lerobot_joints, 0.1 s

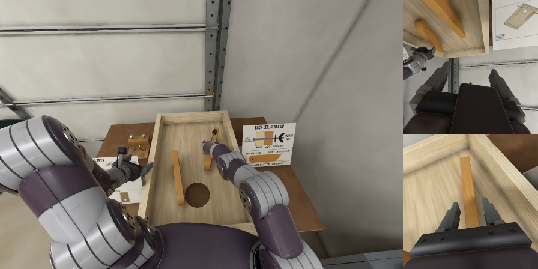R joints -25 62 46 25 103 -24 99, 675 -1 147, 71 -11 -70, -13 -99 3, 52. L joints 46 -4 38 135 123 45 -1, 372 321 348, 79 -4 -62, 19 97 17, 94. Torso joints 810. Base. Camera 23 10 926, 68 6 -73, 9 -100 0
{"right_j1.pos": -25.0, "right_j2.pos": 62.4, "right_j3.pos": 45.7, "right_j4.pos": 25.4, "right_j5.pos": 103.1, "right_j6.pos": -24.4, "right_j7.pos": 98.9, "right_grip.pos": 56, "left_j1.pos": 46.2, "left_j2.pos": -4.1, "left_j3.pos": 37.6, "left_j4.pos": 135.1, "left_j5.pos": 122.9, "left_j6.pos": 45.3, "left_j7.pos": -0.7, "left_grip.pos": 100, "t1.pos": 809.9, "forward.pos": 0.0, "left.pos": 0.0, "turn_left.pos": 0.0}

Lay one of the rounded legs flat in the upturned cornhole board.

{"right_j1.pos": -25.4, "right_j2.pos": 65.3, "right_j3.pos": 48.6, "right_j4.pos": 17.7, "right_j5.pos": 99.6, "right_j6.pos": -25.6, "right_j7.pos": 102.5, "right_grip.pos": 56, "left_j1.pos": 46.2, "left_j2.pos": -3.7, "left_j3.pos": 36.7, "left_j4.pos": 135.5, "left_j5.pos": 122.8, "left_j6.pos": 45.3, "left_j7.pos": -0.7, "left_grip.pos": 100, "t1.pos": 808.7, "forward.pos": -0.1, "left.pos": 0.0, "turn_left.pos": 0.0}
